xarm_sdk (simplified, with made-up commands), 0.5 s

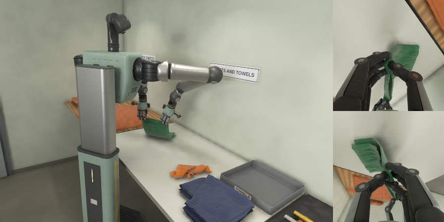R 386 -207 168, 17 35 -92, -98 13 -14, 3, tips 0 -10 145, 23 2 145, 0 11 149, -23 -4 144. L 384 -33 169, 16 0 -99, 99 2 16, 3, tips 0 8 143, 23 -6 144, 0 -13 147, -23 -6 145. Base. Camera -1009 -755 722, 89 35 -30, 37 -93 5
right.set_servo_cartesian([385.5, -206.5, 168.1, -171.5, 21.6, -94.4])
right.set_gripper_position(23)
right.move_thumb(0.0, -9.6, 145.0)
right.move_index(23.0, 2.2, 145.3)
right.move_middle(0.0, 11.5, 148.6)
right.move_ring(-23.0, -4.1, 144.4)
left.set_servo_cartesian([383.6, -33.3, 168.8, 171.0, 0.0, 91.3])
left.set_gripper_position(20)
left.move_thumb(0.0, 7.5, 142.8)
left.move_index(23.0, -6.4, 144.3)
left.move_middle(0.0, -13.1, 146.8)
left.move_ring(-23.0, -5.7, 144.8)
base.move(0.0, 0.0, 0.0)

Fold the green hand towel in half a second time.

right.set_servo_cartesian([376.9, -207.0, 161.0, -174.2, 20.9, -95.3])
right.set_gripper_position(0)
right.move_thumb(0.0, 4.8, 137.8)
right.move_index(23.0, -2.5, 143.2)
right.move_middle(0.0, -1.3, 142.8)
right.move_ring(-23.0, -6.8, 143.1)
left.set_servo_cartesian([374.5, -33.5, 160.4, 173.8, 0.0, 91.4])
left.set_gripper_position(0)
left.move_thumb(0.0, -1.0, 138.6)
left.move_index(23.0, -5.0, 143.8)
left.move_middle(0.0, -4.0, 143.6)
left.move_ring(-23.0, -4.4, 144.4)
base.move(0.0, 0.1, 0.0)
